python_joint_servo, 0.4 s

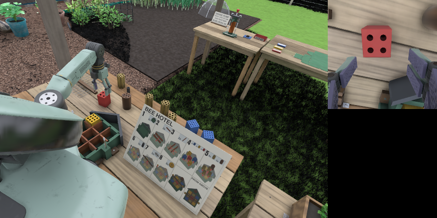R joints -62 103 87 56 80 101 6, 766 358 132, -1 -2 -100, -2 -100 2, 78. Torso joints 608. Base. Camera 96 -261 821, 69 23 -68, 40 -91 10
arm.servo_j([-1.088, 1.797, 1.510, 0.972, 1.401, 1.758, 0.112])
arm.gripper.move(0.078)
torso.move(0.608)
base.move(0.000, 0.000, 0.000)

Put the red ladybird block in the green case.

arm.servo_j([-1.020, 1.786, 1.533, 0.856, 1.428, 1.739, 0.142])
